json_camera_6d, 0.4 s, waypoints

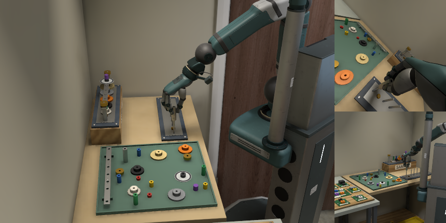R 26 -6 1478, 0 87 49, -99 8 -15, 7, tips 15 35 125, 23 57 125, 6 57 125. Base. Camera 1641, 0 -87 -49
{"arm": {"position": [0.026, -0.006, 1.478], "rotation": [0.171, 0.485, -0.858, -0.985, 0.084, -0.149], "gripper": 0.007, "thumb": [0.015, 0.035, 0.125], "index": [0.023, 0.057, 0.125], "middle": [0.006, 0.057, 0.125]}, "base": [0.000, 0.000, 0.000]}

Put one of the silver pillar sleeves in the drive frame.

{"arm": {"position": [0.026, 0.036, 1.502], "rotation": [0.170, 0.486, -0.857, -0.985, 0.085, -0.148], "gripper": 0.000, "thumb": [0.015, 0.045, 0.122], "index": [0.023, 0.052, 0.123], "middle": [0.006, 0.053, 0.124]}, "base": [0.000, 0.000, 0.000]}
